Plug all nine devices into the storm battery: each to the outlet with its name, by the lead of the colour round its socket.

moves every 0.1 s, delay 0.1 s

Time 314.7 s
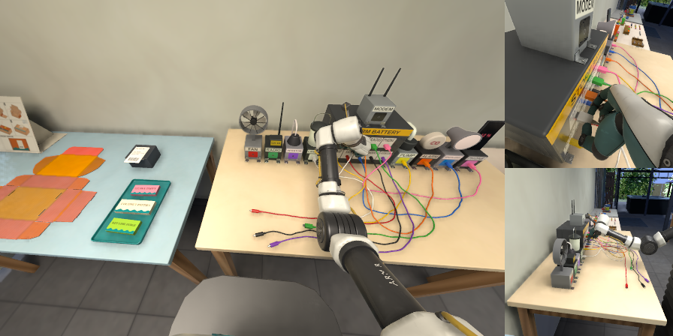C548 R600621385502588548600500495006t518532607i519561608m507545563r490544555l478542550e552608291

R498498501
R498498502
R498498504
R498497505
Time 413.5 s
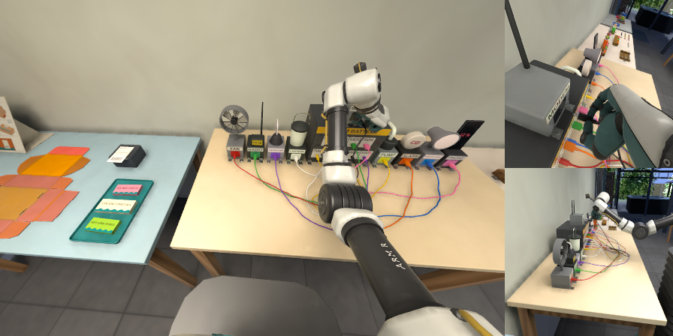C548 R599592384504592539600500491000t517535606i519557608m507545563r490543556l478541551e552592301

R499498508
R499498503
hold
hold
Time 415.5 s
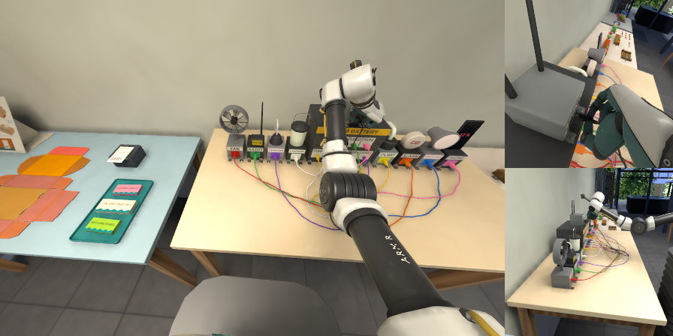C548 R599592389503593537600500490000t517535606i519557608m507545563r490543556l478541551e551585305

R498498502
hold
R498498501
hold
hold
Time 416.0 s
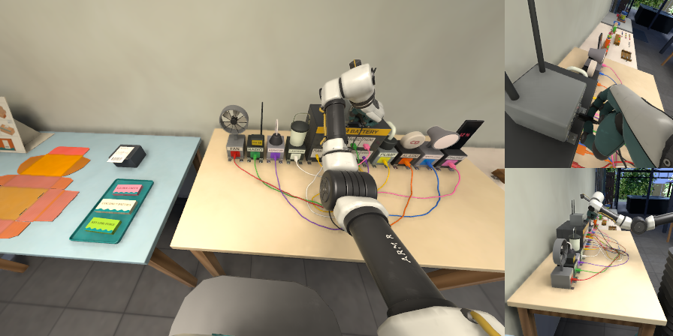C548 R599592390503593537599500490000t517536606i519557608m507545563r490543556l478541551e551583306

hold
R498498501
R498498503
R498498504
R498498505
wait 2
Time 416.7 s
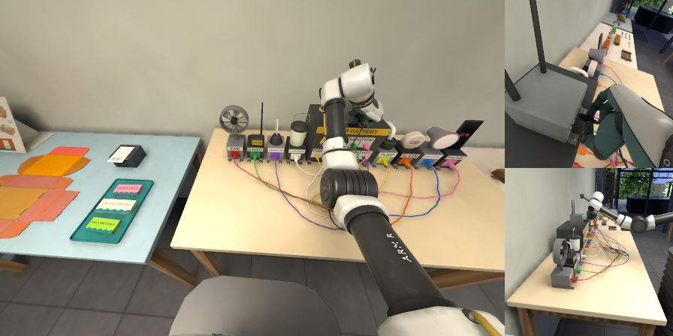C547 R599592391503593537599500490000t516536605i519557608m507545563r490543556l478541551e551582306

hold
hold
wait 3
R497498503
R497498504
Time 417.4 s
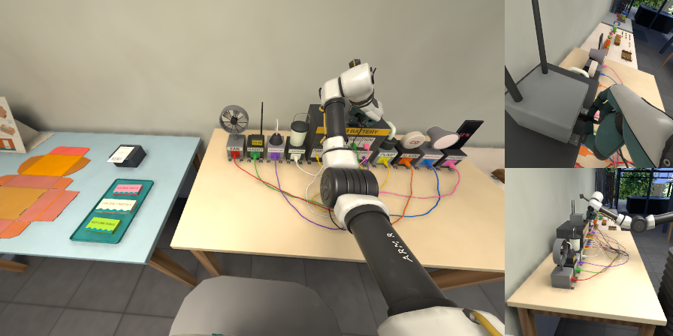C548 R599592392503593538599500490000t516536605i519557608m507545563r490543556l478541551e551582306

R496498505
R496499506
hold
hold
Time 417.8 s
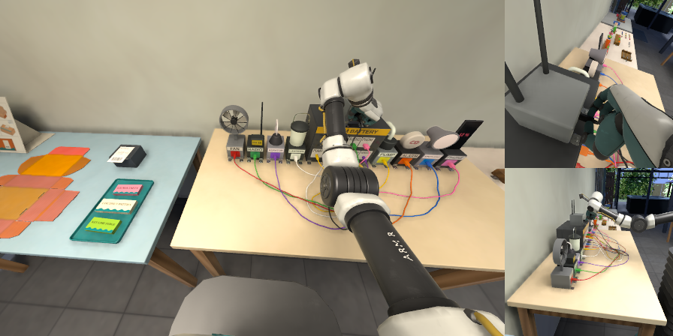C547 R599592392504593537599500489000t516536605i519557608m507545563r490543556l478541551e551581307

R497498505
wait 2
R498498503
R499498501t503514493i503485491
Rt501505498i501494497
R499498501t500499500i500501500
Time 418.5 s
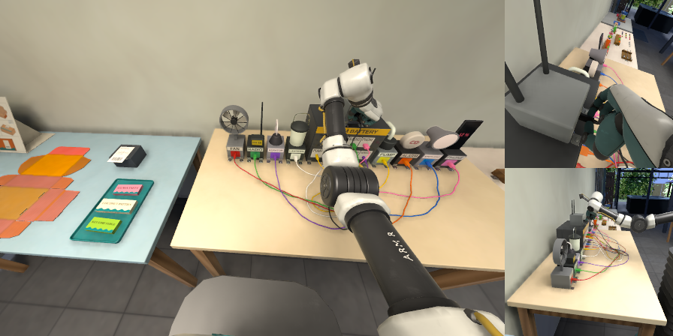C547 R599592392503593538599501490000t516536605i519557608m507545563r490543556l478541551e551581307

Rt500497500i500503500
Rt500495500i499505500
hold
Rt500499500
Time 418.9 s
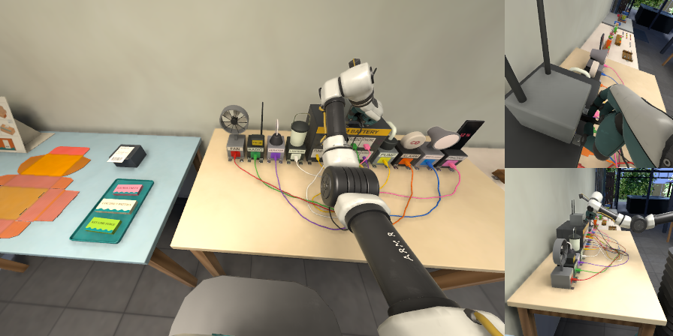C548 R599592392503593538600501490005t516533605i518560608m507545563r490543556l478541551e551581306

Rt501500500i500502500m500499505r500498504l500500503
Rm500498507r500499503l500499503
Rt501500501m500498508r500498507l501498506
Rm499500506r500499504l500499504
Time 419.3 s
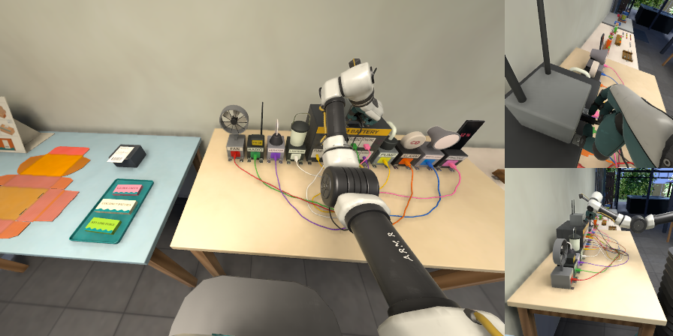C548 R599592392503593538600500490007t516531606i518563608m507543567r490542559l478541553e551581306

R499496497m499501504r500500504l500500503
R498493494t501500500m500501503r500500502l500500502
R498487488r500500502
R497482483
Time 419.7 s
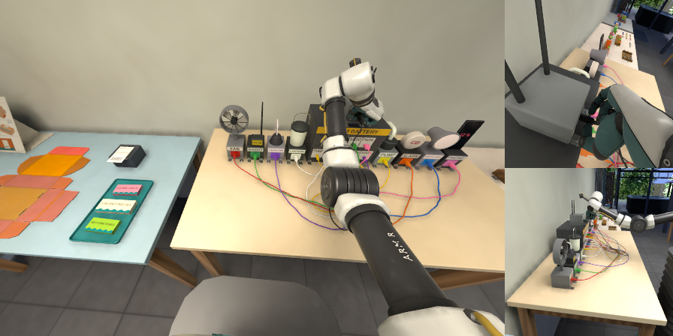C548 R599591391503593538600500490008t517531606i518564608m506543573r490541564l478540557e551582306

R497478479r500499501l501500501
R497479479r500499501
R498485485r500499501
R499493493l500499501
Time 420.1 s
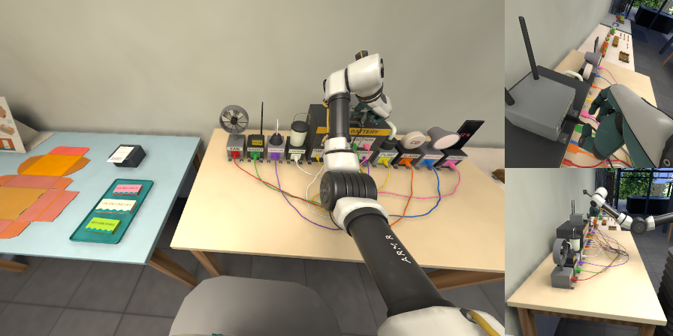C548 R599584385503593538600500490008t518531606i518564608m507543574r490540565l479540559e551584305

hold
hold
hold
hold
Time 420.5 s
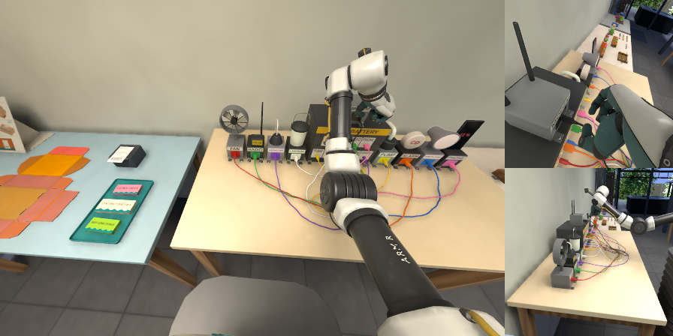C548 R599583383503593537600501490008t518531606i518564608m507543574r490540566l479539560e552585305

R498491485t499494501i499505500
R499485471
R509486459t499496500
R521494457t500499499
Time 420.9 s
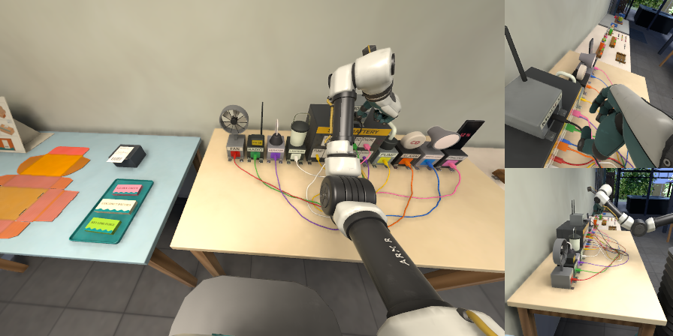C548 R599580377503593538600500490015t517526607i517568608m507543574r490540566l479539560e552587304

R534505462
R541512469
R544516473
R545517474
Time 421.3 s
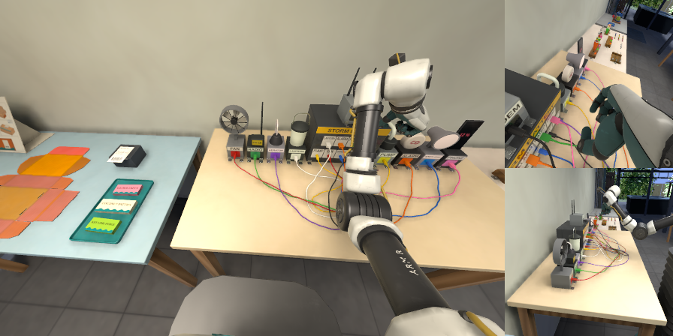C548 R612583363503593538600501490015t517526606i517569608m507543574r490540566l479539560e562595298

R544517474
R544517474
R544517474
R543517475
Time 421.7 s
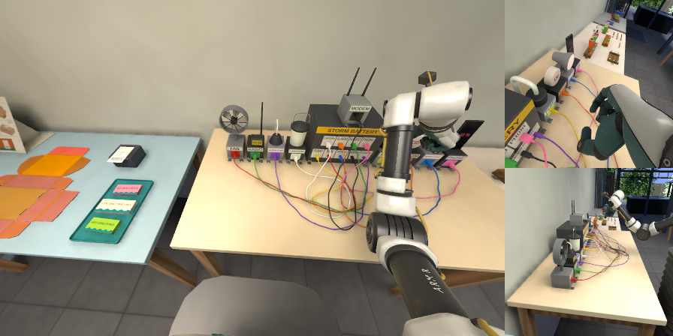C548 R629590354503593538600501490015t517526606i517569608m507543574r490540566l479539560e579601286

R540515477
R535513479
R521507487
R509502494
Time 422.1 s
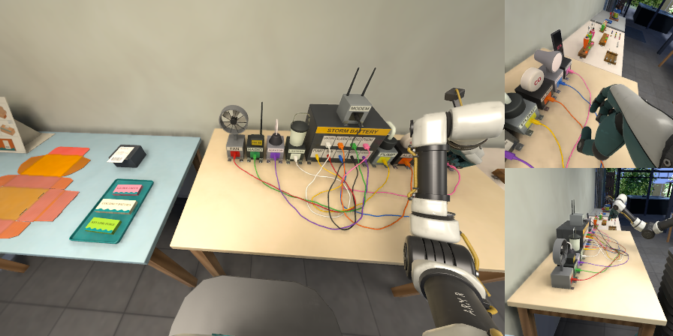C548 R644597345503593537600501490015t517526606i517569608m507543574r490540566l479539560e593603272

hold
hold
hold
hold
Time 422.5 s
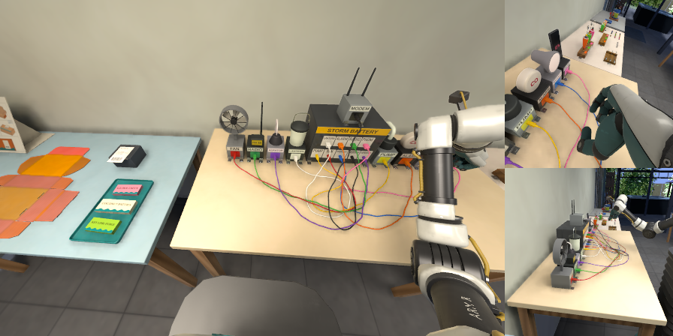C548 R645597345503593538600501490015t517526606i517569608m507543574r490540566l479539560e596603270

hold
hold
hold
hold
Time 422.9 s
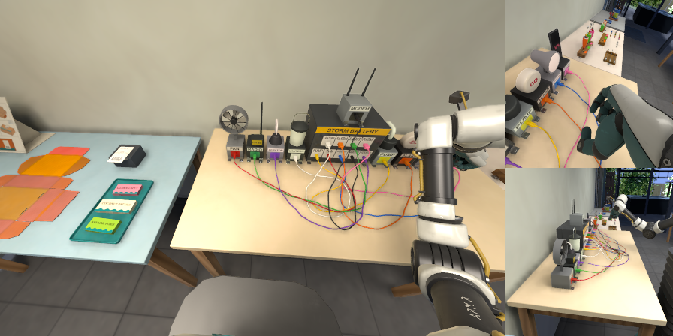C548 R646597345503593538600501490015t517526606i517569608m507543574r490540566l479539560e596603270

hold
hold
hold
hold
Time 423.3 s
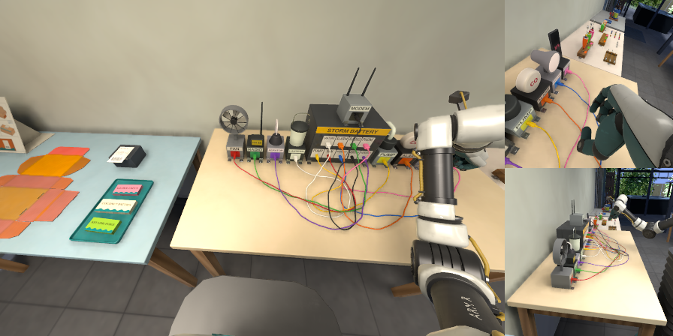C548 R646597345503593537600500490015t517526606i517569608m507543574r490540566l479539560e596603270

done
